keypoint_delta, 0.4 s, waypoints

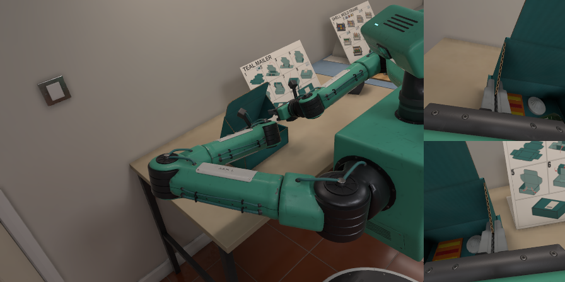R 144 627 1157, -58 38 72, 79 1 62, 2. L -33 628 1012, -59 39 71, 77 0 64, 2. Base. Camera 1543, -9 53 84, 99 17 0

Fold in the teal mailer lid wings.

R515547488474449497504448523 L510546483489451510496451516 B500500500
